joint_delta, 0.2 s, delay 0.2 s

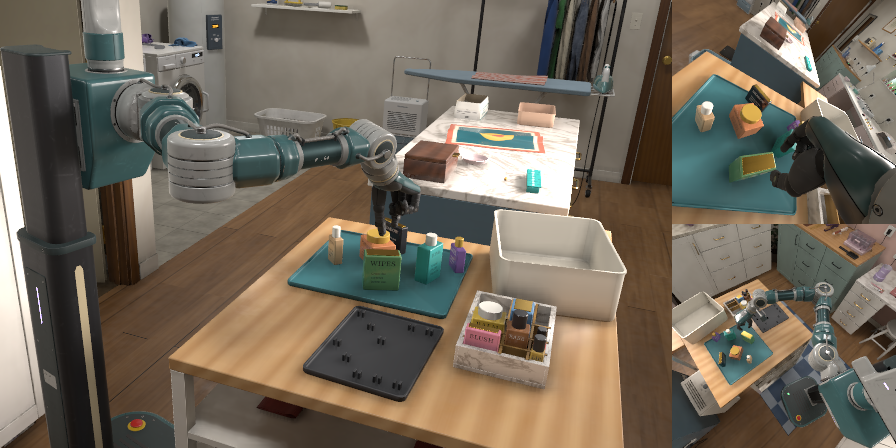R joints 88 124 -89 112 101 -51 -18, 304 -537 150, 4 -1 -100, 100 2 4, 18, tips 15 24 125, 15 70 126, 6 43 74, -10 40 66, -22 39 60. Torso joints 657. Base. Camera -724 -1141 618, 76 54 -37, 59 -80 4

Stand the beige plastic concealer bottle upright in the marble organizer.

R498443486595545501420500t500500500i500500500m500500500r500500499l500500500 B500500500
